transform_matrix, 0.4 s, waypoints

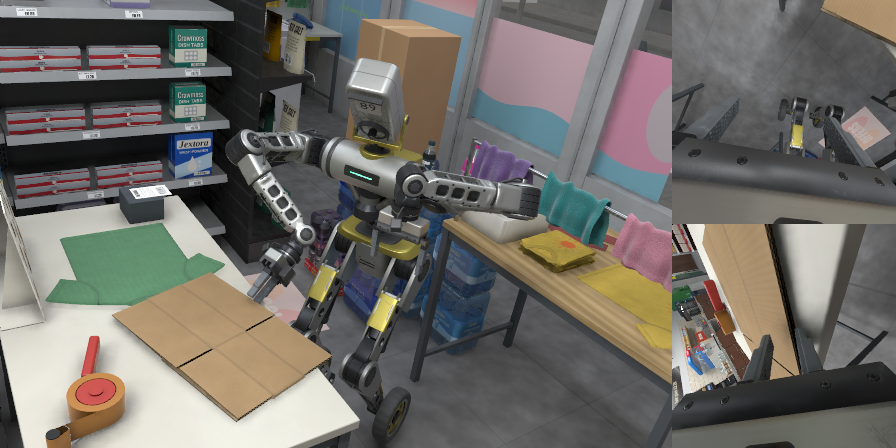R 502 -48 27, 80 -10 -59, -58 7 -81, 30. L 377 271 222, 0 0 -100, 0 -100 0, 110. Base. Camera 1555 778 956, -77 -45 -46, -55 83 12
right matrix: -0.117 -0.583 0.804 0.502 -0.993 0.068 -0.096 -0.048 0.001 -0.810 -0.587 0.027; gripper: 0.030
left matrix: 1.000 0.000 0.002 0.377 0.000 -1.000 -0.001 0.271 0.002 0.001 -1.000 0.222; gripper: 0.110
base: 0.000 0.000 0.000

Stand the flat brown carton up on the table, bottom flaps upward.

right matrix: -0.117 -0.583 0.804 0.508 -0.993 0.069 -0.094 -0.048 -0.001 -0.809 -0.588 0.024
left matrix: 1.000 0.000 0.000 0.378 0.000 -1.000 -0.001 0.271 0.000 0.001 -1.000 0.221
